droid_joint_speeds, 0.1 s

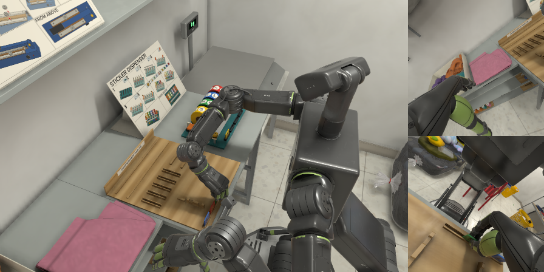R joints 85 1 -96 80 123 -88 -98, 325 74 823, 1 0 -100, -100 9 -1, 1, tips 15 37 124, 24 53 126, 7 53 125, -10 40 65, -21 39 58. L joints 139 106 -98 125 -90 95 -161, 311 440 1020, -1 0 -100, -100 0 1, 96, tips 15 12 123, 21 -106 124, 4 -106 125, -13 -107 122, -28 -104 102. Torso joints 324. Base. Camera 147 783 1792, 23 -70 -68, -95 -31 0

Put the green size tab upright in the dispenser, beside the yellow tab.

[0.04, 0.01, 0.04, 0.03, 0.03, -0.04, 0.04, 1.00, 0.000, 0.000, 0.000, 0.000, 0.000, 0.000, 0.000, 0.000, 0.000, 0.000, -0.001, -0.016, 0.000, 0.000, 0.000, 0.00, 0.00, 0.00, 0.00, 0.00, 0.00, 0.00, 0.00, 0.000, 0.000, 0.000, 0.000, 0.000, 0.000, 0.000, 0.000, 0.000, 0.000, 0.000, 0.000, 0.000, 0.000, 0.000, 0.000, 0.000, 0.000, 0.00]
